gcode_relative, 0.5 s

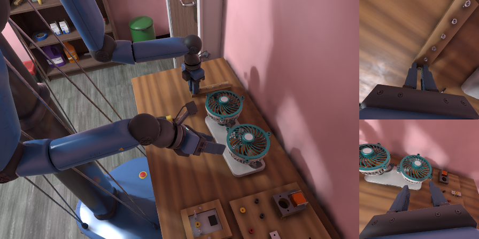R 427 -175 184, 78 9 -62, 39 -84 37, 51. L 423 225 31, -1 0 -100, 48 -88 0, 15. Base. Camera 335 -557 768, 1 64 -76, 99 -11 -8

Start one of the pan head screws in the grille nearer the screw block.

T2 G91 G1 X0.1 Y0.0 Z5.8 A0.0 B0.0 C0.0 S0.4
